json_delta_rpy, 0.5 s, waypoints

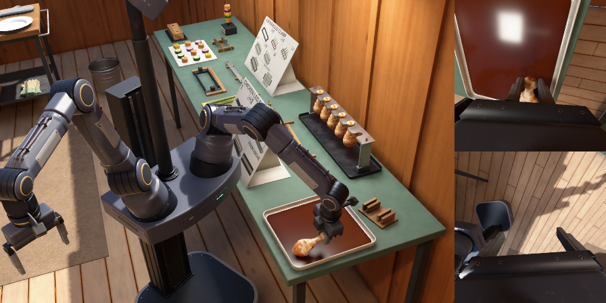R 202 -561 397, 0 0 -100, 0 -100 0, 110. L 536 179 63, -19 10 -98, 87 -44 -21, 32. Base. Camera 1113 -782 1247, -58 56 -59, 73 68 -8

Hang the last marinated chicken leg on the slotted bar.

{"right": {"position": {"x": -0.1, "y": -0.1, "z": -0.1}, "rotation": {"roll": 0.0, "pitch": -0.1, "yaw": 0.0}}, "left": {"position": {"x": -23.8, "y": -23.6, "z": 91.1}, "rotation": {"roll": -5.3, "pitch": -9.8, "yaw": -2.2}, "grip": 0.28}, "base": {"forward": 0.1, "left": 0.0, "turn_left": 0.0}}
